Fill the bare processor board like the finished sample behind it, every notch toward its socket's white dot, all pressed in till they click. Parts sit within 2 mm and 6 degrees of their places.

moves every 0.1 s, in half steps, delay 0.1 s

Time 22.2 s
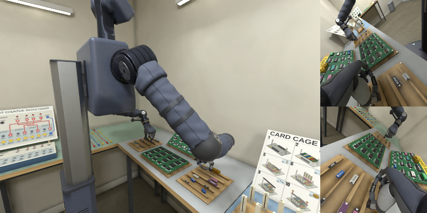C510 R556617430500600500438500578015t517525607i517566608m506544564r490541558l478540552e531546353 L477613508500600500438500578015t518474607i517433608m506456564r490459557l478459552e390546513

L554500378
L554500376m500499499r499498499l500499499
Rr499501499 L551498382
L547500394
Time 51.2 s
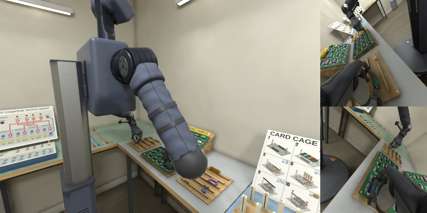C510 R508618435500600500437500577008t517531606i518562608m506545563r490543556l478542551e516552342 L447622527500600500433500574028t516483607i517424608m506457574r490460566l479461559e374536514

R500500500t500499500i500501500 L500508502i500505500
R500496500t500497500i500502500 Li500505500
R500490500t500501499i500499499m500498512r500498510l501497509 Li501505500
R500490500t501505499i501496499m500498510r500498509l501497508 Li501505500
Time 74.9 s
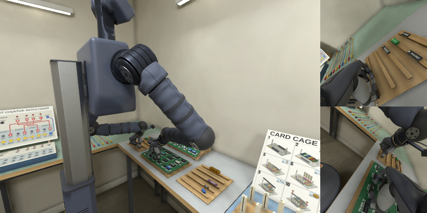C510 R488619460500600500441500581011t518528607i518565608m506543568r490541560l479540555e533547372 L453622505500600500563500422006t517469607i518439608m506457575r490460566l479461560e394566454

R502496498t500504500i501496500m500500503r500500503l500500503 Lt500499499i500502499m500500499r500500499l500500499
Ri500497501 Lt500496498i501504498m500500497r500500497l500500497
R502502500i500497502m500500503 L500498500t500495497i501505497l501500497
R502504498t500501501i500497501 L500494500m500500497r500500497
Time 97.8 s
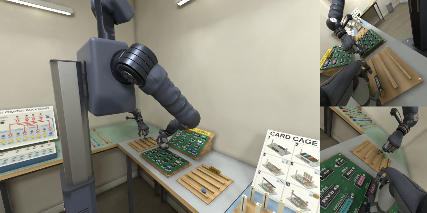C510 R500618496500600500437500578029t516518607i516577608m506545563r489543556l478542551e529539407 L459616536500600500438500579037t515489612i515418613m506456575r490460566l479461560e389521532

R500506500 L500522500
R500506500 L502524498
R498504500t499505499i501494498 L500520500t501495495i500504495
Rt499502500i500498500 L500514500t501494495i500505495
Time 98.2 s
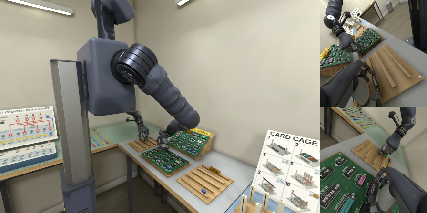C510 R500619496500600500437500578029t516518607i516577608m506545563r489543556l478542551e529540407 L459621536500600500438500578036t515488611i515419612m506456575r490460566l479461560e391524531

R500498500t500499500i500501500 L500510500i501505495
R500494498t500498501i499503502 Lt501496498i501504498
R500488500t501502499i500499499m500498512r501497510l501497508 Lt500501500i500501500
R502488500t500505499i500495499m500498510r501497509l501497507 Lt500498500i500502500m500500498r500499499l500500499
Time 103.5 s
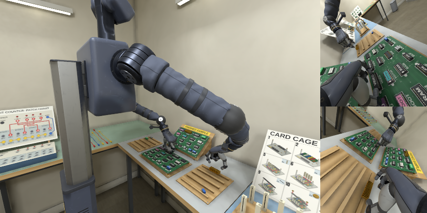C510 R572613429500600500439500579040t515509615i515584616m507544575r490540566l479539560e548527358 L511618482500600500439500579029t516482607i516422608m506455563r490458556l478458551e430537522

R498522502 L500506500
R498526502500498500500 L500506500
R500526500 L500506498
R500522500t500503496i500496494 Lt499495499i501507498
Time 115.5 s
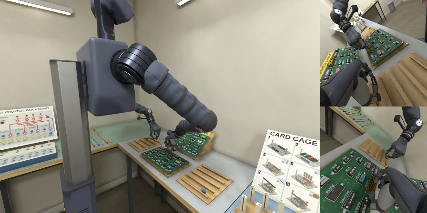C510 R515614474497600498443500582015t517526606i517568607m506544573r490540565l479539558e543535382 L487613517500600500438500579015t517475607i517434608m506455563r490458556l478458551e406528531

R547498394491518514500l500500501e520482403 L536498377
R549500388493518514500e513482398 L533498379
R549502390493518514500 L533500379
R547502392493518514500 L533502381
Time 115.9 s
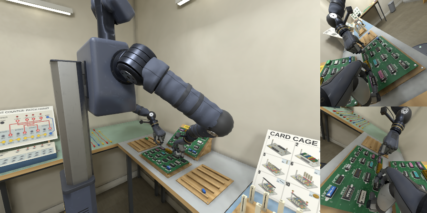C510 R525614450486599494455500589016t517525606i517569608m506544575r490540566l479539560e546531360 L494613490500600501439500579015t517474607i517434608m506455563r490457556l478458551e414533528

R549502392493518514500 L533502381500502500500
R549502390493518514500 L531500387
R549502390493518514500 L529500399
R549502390495518516500e487470433 L519506429
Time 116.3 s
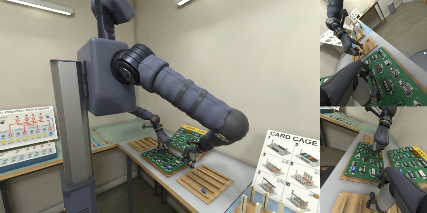C510 R536614426475596492468500595017t517525607i517569608m506544575r490540566l479539560e543526341 L502613464500600501439499580015t517474607i517434608m506455563r490457556l478458551e425541520

R547502392495518516500 L510514458
R545502398495516514500 L505522482
R540502410497516514500 L502522496
R529504435497514512500 L500516500
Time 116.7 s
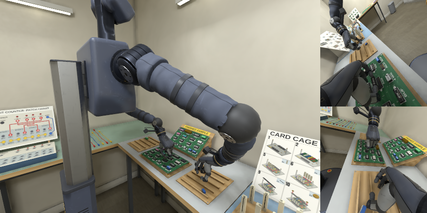C510 R546614403463593493481500598017t517525607i517569608m506544575r490540566l479539560e540521329 L504616456500600501439499579015t517474607i517434608m506455563r490457556l478458551e428544516

R518508461498508508500 L498510502
R509510482 L498504502
R502512496
R498510502
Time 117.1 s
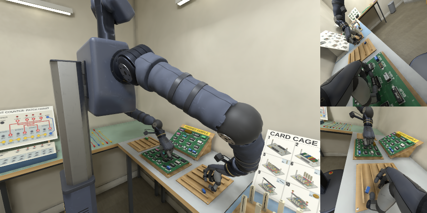C510 R549615395458591495487500599017t517525607i517569608m506544575r490540566l479539560e539521329 L504618456500600501439500579015t517474607i517434608m506455563r490457556l478458551e427544515

hold
R500502500
hold
hold
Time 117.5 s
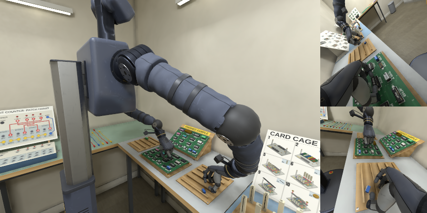C510 R549617395458591494486500599017t517525607i517569608m506544575r490540566l479539560e539522329 L504618456500600501439500579015t517474607i517434608m506455563r490457556l478458551e427544515

hold
L498502500500498500500
L498504500
L498506500
L500506500
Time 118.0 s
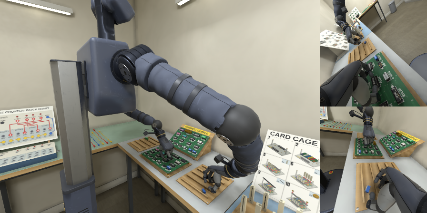C510 R549617395458591494486500599017t517525607i517569608m506544575r490540566l479539560e539522329 L504619456500600501439500579015t517474607i517434608m506455563r490457556l478458551e427545515

L500506498
L500506500t500496498i501506498
L500502500t500499499i500502499
L500500500t500501500i500499500
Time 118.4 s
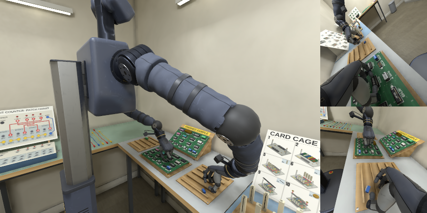C510 R549617395458591494486500599017t517525607i517569608m506544575r490540566l479539560e539522329 L504620456500600500439500579015t517475607i517434608m506455563r490457556l478458551e427545515

L500496500t500502500i500498500
L500490500t500498499i500501499m500501511r500503510l501503509
L500490502t501495499i501504499m500501510r500503509l501503508
L500494504t501492498i501507498m500500505r500501505l500501504
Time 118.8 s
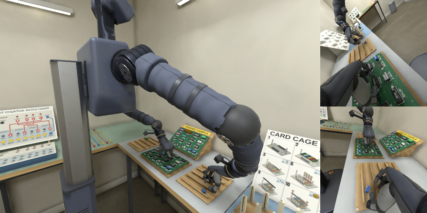C510 R549617395458591494486500599017t517525607i517569608m506544575r490540566l479539560e539522329 L504618456500600501439500579013t517473606i517434607m507457571r490460563l479461557e427545515

L500496504t500496500i500504501m500500504r500500503l500500503
L498500504i500504501
L498502504t500500501i500503501
L498504502t500498500
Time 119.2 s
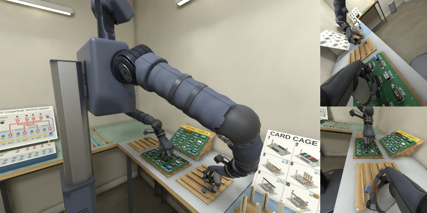C510 R549617395458591494486500599017t517525607i517569608m506544575r490540566l479539560e539522329 L504618457500600500439500579006t517469606i518439608m507457574r490460566l479461560e427544516

L500508502t500497500
L500514500t500500499
L500522500t501498499i501504499m500500498r500500499l500500499
L498532502t501496498i501505499m500500497r500500497l500500497
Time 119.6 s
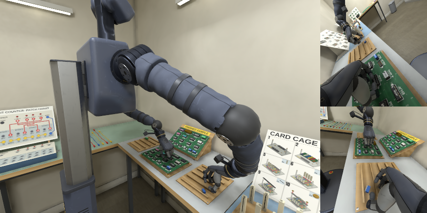C510 R549616395458591494486500599017t517525607i517569608m506544575r490540566l479539560e539522329 L504620457501600500439501579003t518468605i519443606m507457574r490460566l479461560e427545515

L496538502t501494499m500500497l501500497
L492542506m500500497r500500497
L490540508502500504500m500500497r500500497l501499497
L490534508l500500498
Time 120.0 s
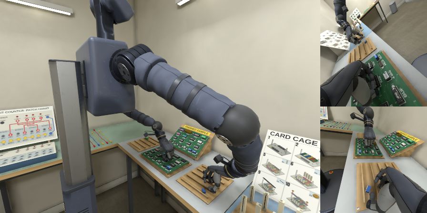C510 R549617395458591494486500599017t517525607i517569608m506544575r490540566l479539560e539522329 L505621456502600499438502579000t518463601i520447602m507457570r490460562l479461556e428545514

R502500502 L488520507t500501503i499497504m500500499r500500499l500500499
L488504507t500505505i498493505m500500502r500500502l500500502
L490490508t500509505i498490505m500501504r500500504l500500503
L494478506t500509505i498490504r500500504l500500503
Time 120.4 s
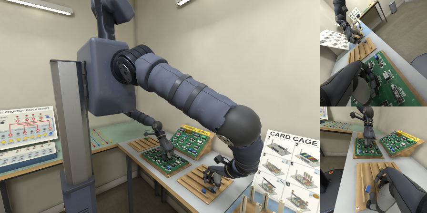C510 R549617395458591494486500599017t517525607i517569608m506544575r490540566l479539560e539522329 L504620457500600500438500579002t518466605i518441606m507457571r490460563l479461557e427545515

L498480500t500506501i499493502m500500502
Lt500502500i500498501m500499502r500500502l500500502
Lt500500499
Li500501500
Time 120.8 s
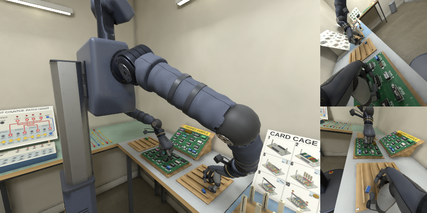C510 R549616395458591494486500599017t517525607i517569608m506544575r490540566l479539560e539522329 L504617457500600500438500579010t518471607i518435608m507457574r490460566l479461559e426544516

R500500500500502500500 L500500502t499504499i499496499
L496496508t499510500i499491499
L491492518
L482488543
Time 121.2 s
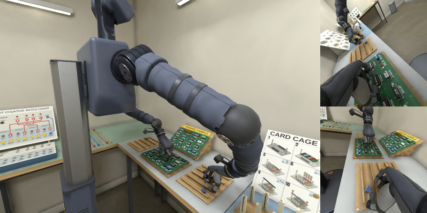C510 R549616395458591495487500599017t517525607i517569608m506544575r490540566l479539560e539522329 L503616459500600500438500579021t517479606i517428607m507457574r490460566l479461560e425543517

L471484571e464464542
L462484594
L457488606
L455494608
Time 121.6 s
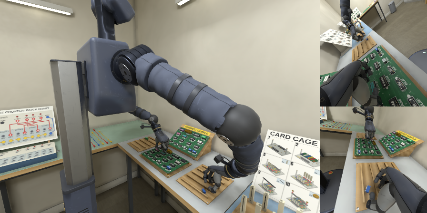C510 R549616395458591495487500599017t517525607i517569608m506544575r490540566l479539560e539522329 L495613478500600500438500579024t517481607i517426607m507457574r490460566l479461560e415534527

L455498610500498500500
L455500610
L455502610
L453502608
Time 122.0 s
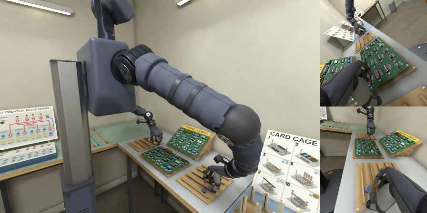C510 R549616395458591495487500599017t517525607i517569608m506544575r490540566l479539560e539522329 L485613503500600500438500578024t517481607i517426607m507457574r490460566l479461560e403528531

L453502608
L455500610e478480507
L457500608e488482507
R500502500 L459500602
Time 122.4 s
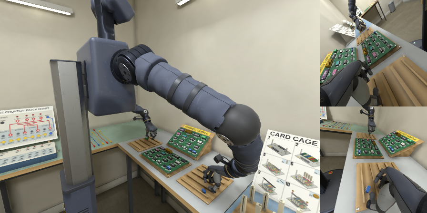C510 R549616395458591495487500599017t517525607i517569608m506544575r490540566l479539560e539522329 L474613527500600500438500578024t517481607i517426607m507457574r490460566l479461560e397524532

L462500592
L471500567
L484500537
L493500516
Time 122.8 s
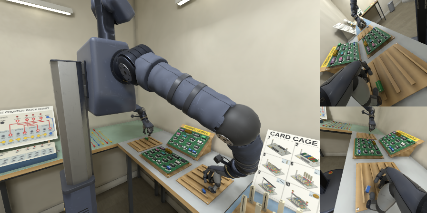C510 R549617395458591495487500599017t517525607i517569608m506544575r490540566l479539560e538522329 L468613542500600500438500578024t517481607i517426607m507457574r490460566l479461560e397523533

hold
L500500500
hold
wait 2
R492504500
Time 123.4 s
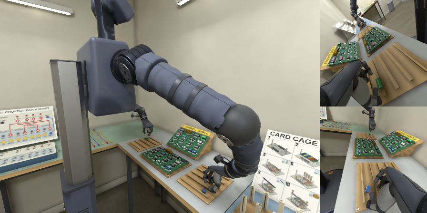C510 R549617395458591495487500599017t517525607i517569608m506544575r490540566l479539560e538522329 L468613543500600500438500578024t517481607i517426607m507457574r490460566l479461560e397523533

R486512499
R484518499
R486522499
R490522500
